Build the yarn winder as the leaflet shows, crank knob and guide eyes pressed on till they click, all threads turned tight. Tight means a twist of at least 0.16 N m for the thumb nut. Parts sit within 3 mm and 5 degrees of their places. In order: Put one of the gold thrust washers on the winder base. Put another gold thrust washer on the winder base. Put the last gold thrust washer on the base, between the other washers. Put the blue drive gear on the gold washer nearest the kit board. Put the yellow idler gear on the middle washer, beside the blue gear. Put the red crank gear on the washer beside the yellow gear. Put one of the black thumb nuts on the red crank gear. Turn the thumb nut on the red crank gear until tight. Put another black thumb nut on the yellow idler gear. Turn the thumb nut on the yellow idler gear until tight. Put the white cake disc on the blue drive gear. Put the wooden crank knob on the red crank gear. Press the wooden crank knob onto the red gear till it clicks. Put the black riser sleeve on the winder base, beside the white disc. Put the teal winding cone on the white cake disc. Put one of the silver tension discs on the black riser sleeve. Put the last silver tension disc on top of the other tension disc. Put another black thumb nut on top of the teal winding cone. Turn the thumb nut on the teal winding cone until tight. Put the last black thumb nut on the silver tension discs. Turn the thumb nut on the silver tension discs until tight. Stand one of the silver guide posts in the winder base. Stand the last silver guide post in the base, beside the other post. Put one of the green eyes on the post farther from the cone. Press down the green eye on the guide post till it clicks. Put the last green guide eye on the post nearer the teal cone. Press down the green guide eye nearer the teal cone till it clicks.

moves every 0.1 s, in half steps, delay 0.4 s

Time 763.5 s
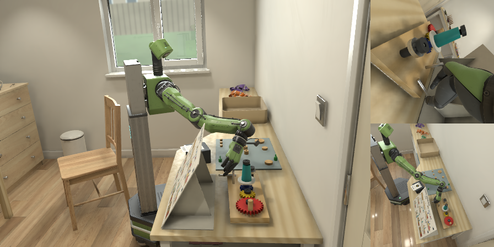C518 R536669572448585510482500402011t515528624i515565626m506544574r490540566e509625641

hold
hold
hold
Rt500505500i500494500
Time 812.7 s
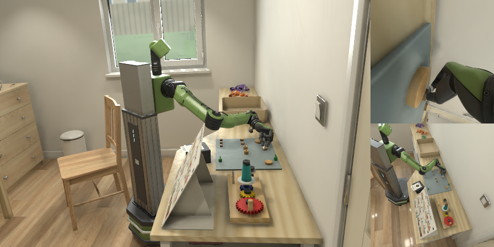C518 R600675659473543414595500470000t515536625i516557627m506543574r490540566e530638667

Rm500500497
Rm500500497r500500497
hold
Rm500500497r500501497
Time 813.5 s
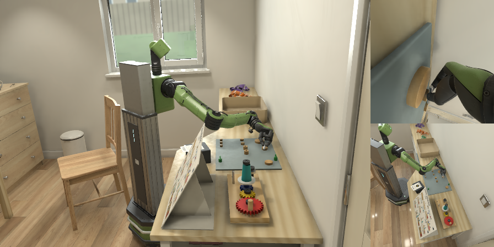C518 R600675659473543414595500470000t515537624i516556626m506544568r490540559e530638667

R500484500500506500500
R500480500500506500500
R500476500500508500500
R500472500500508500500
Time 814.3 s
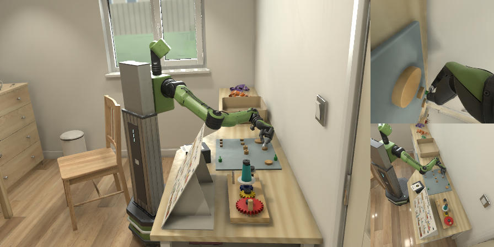C518 R600670659468543416593500464000t515537624i516556626m506544563r490542556e532638668

hold
hold
R507484514506502490500
R513472525511506478500
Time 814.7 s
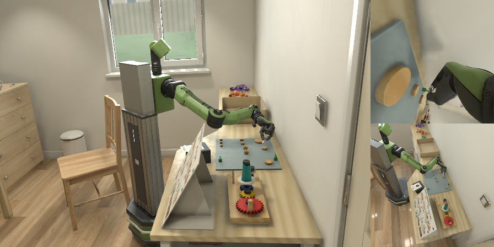C518 R600666659464543417592500460000t515537624i516556626m506544563r490542556e533637669

R517466533515508471500
R515472533515508471500
R515478535517506471500
R513482533517506471500
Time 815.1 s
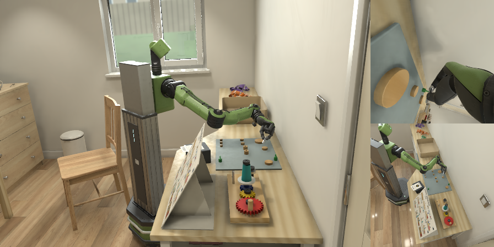C518 R601664661466549419591495459000t515537624i516556626m506544563r490542556e534636670

R513486533517508473500
R513494533519508473500
R511506532517506477500
R509514526515506481500
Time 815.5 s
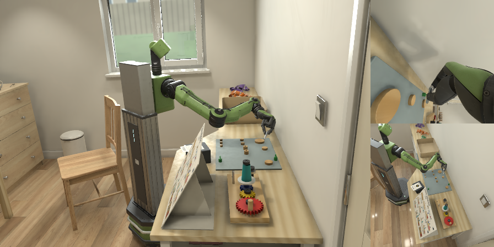C518 R605660668473562426587484454000t515537624i516556626m506544563r490542556e536636672

R505512516510504490500
hold
hold
hold
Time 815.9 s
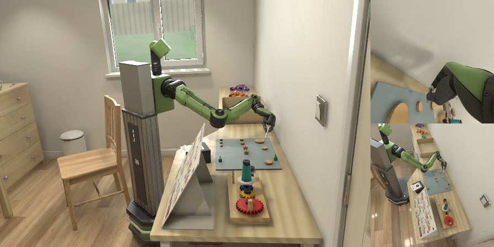C518 R607660674481575436581475447000t515537624i516556626m506544563r490542556e537638674

B500500497
B500500488
B500500475
R498500498 B500500460
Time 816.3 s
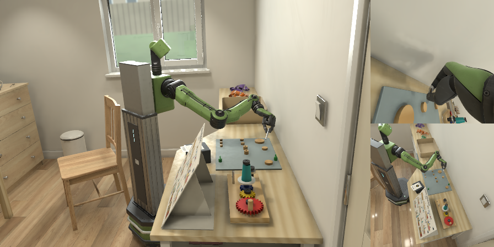C518 R608661676483577439580474445000t515537624i516556626m506544563r490542556e537640675

B500500448
R500500498 B500500438
R500498498 B500500430
B500500423
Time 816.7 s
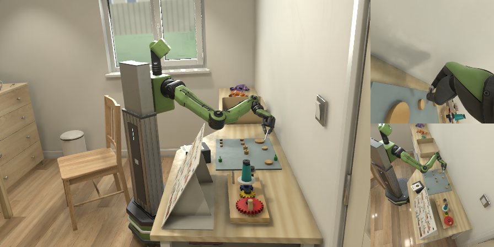C518 R605661668480577440577474442000t515537624i516556626m506544563r490542556e535640672

B500500420
B500500419
B500500420
R498500501 B500500424
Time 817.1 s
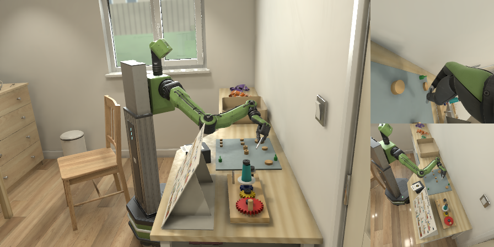C518 R585661635468577445563474427000t515537624i516556626m506544563r490542556e516639652

B500500430
B500500439
B500500450
R501498502 B500500462
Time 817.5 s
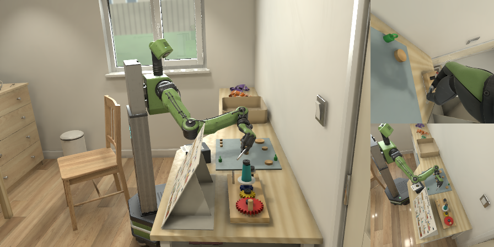C518 R559661608457577453547474416000t515537624i516556626m506544563r490542556e499639640

Rt500510497i502489496m500501500r500501500 B500500475
B500500488
R501498504
hold
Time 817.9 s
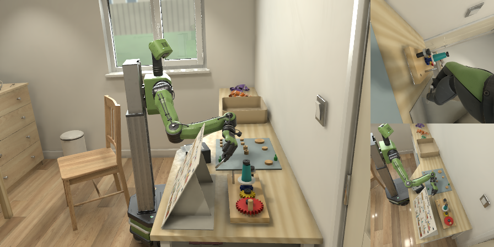C518 R534662589450577460533474409000t515537624i516556626m506544563r490542556e478639631

hold
hold
hold
R504492492498510488500
